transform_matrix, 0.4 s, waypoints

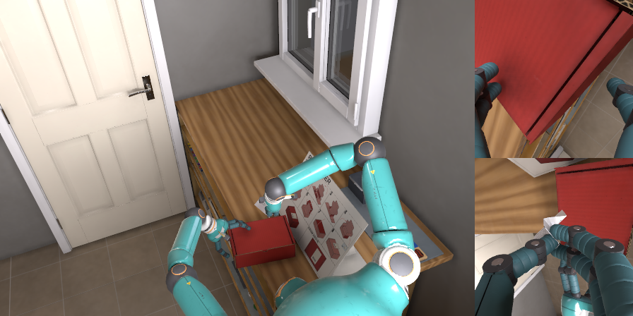R 530 -147 223, 48 -17 -86, -80 31 -51, 0, tips 0 -4 144, 12 4 145, -12 3 145. L 581 -21 64, -10 -58 -81, -20 81 -55, 115, tips 0 67 146, 12 -66 147, -12 -66 147. Base. Camera -439 415 1389, 70 -33 -64, -48 -87 -8
right matrix: -0.351 -0.803 0.483 0.530 -0.936 0.307 -0.170 -0.147 -0.012 -0.512 -0.859 0.223; gripper: 0.000; thumb: 0.000 -0.004 0.144; index: 0.012 0.004 0.145; middle: -0.012 0.003 0.145
left matrix: -0.976 -0.195 -0.099 0.581 -0.104 0.809 -0.578 -0.021 0.193 -0.554 -0.810 0.064; gripper: 0.115; thumb: 0.000 0.067 0.146; index: 0.012 -0.066 0.147; middle: -0.012 -0.066 0.147
base: 0.000 0.000 0.000

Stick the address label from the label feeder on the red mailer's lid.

right matrix: -0.318 -0.806 0.499 0.534 -0.948 0.276 -0.159 -0.137 -0.009 -0.523 -0.852 0.203; thumb: 0.000 0.004 0.140; index: 0.012 -0.003 0.142; middle: -0.012 -0.003 0.143
left matrix: -0.976 -0.196 -0.099 0.580 -0.103 0.809 -0.579 -0.021 0.194 -0.554 -0.810 0.064; gripper: 0.116; thumb: 0.000 0.067 0.145; index: 0.012 -0.065 0.147; middle: -0.012 -0.065 0.147
